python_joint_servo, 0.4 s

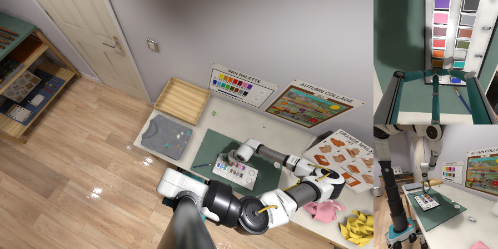R joints 74 53 -120 114 -118 49 100, 313 -167 850, 1 14 -99, -88 47 6, 5, tips 0 -9 198, 8 5 198, -7 4 198. Torso joints 540. Base. Camera 25 13 2038, 33 15 -93, 40 -92 0
arm.servo_j([1.297, 0.921, -2.099, 1.989, -2.056, 0.862, 1.739])
arm.gripper.move(0.005)
arm.move_thumb(0.000, -0.009, 0.198)
arm.move_index(0.008, 0.005, 0.198)
arm.move_middle(-0.007, 0.004, 0.198)
torso.move(0.540)
base.move(0.000, 0.000, 0.000)

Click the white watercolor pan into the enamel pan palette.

arm.servo_j([1.432, 1.068, -2.183, 1.802, -1.693, 0.836, 0.764])
arm.gripper.move(0.038)
arm.move_thumb(0.000, -0.028, 0.200)
arm.move_index(0.024, 0.014, 0.200)
arm.move_middle(-0.024, 0.014, 0.200)
